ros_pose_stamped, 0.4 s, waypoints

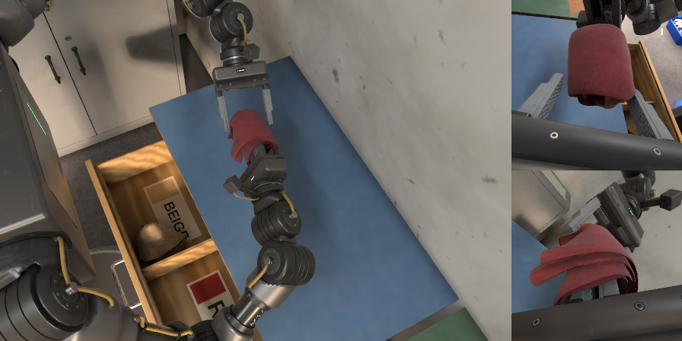R 505 -10 1049, 20 98 0, 36 -7 93, 6. L 512 22 1045, -18 -83 -54, -98 21 0, 82. Base. Camera 242 -523 1926, 23 43 -87, 91 -42 4
right_pose: {position: {x: 0.5055, y: -0.0103, z: 1.0491}, orientation: {x: -0.205, y: -0.678, z: -0.703, w: 0.062}}
right_gripper: {position: 0.0060}
left_pose: {position: {x: 0.5120, y: 0.0223, z: 1.0446}, orientation: {x: 0.550, y: -0.682, z: 0.303, w: 0.375}}
left_gripper: {position: 0.0820}
base: {forward: 0.0000, left: 0.0000, turn_left: 0.000}

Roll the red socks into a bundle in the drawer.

right_pose: {position: {x: 0.5054, y: -0.0104, z: 1.0491}, orientation: {x: -0.205, y: -0.678, z: -0.703, w: 0.062}}
right_gripper: {position: 0.0047}
left_pose: {position: {x: 0.5117, y: 0.0184, z: 1.0434}, orientation: {x: 0.550, y: -0.682, z: 0.304, w: 0.375}}
base: {forward: -0.0001, left: 0.0000, turn_left: 0.000}
